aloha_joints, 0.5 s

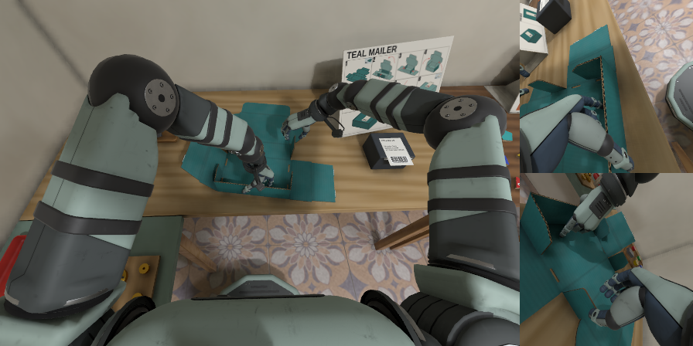R joints 105 24 43 65 12 -43 -111, 607 -131 94, 14 1 -99, 2 100 1, 30, tips 12 18 104, 18 61 105, 3 61 105, -11 61 102. L joints 120 -12 27 95 12 -16 -40, 442 0 34, -23 37 -90, -47 77 43, 60, tips 10 8 102, 15 -91 103, 6 -37 63, -8 -34 55. Torso joints 724. Base. Head -1 58. Camera 121 -2 643, 53 -1 -85, -2 -100 0
[2.094, -0.210, 0.480, 1.653, 0.202, -0.285, -0.699, 0.74, 0.010, 0.008, 0.102, 0.015, -0.091, 0.103, 0.006, -0.037, 0.063, -0.008, -0.034, 0.055, 1.825, 0.419, 0.754, 1.128, 0.215, -0.755, -1.930, 0.38, 0.012, 0.018, 0.104, 0.018, 0.061, 0.105, 0.003, 0.061, 0.105, -0.011, 0.061, 0.102, 0.724, 0.000, 0.000, 0.000, -0.023, 1.012]

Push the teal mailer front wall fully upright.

[2.070, -0.234, 0.468, 1.624, 0.216, -0.319, -0.703, 0.66, 0.010, 0.006, 0.103, 0.013, -0.083, 0.105, 0.006, -0.037, 0.063, -0.008, -0.033, 0.056, 1.823, 0.502, 0.774, 1.274, 0.227, -0.565, -1.892, 0.25, 0.012, 0.022, 0.104, 0.018, 0.053, 0.106, 0.003, 0.056, 0.105, -0.011, 0.054, 0.102, 0.724, 0.000, 0.000, 0.000, -0.022, 1.012]
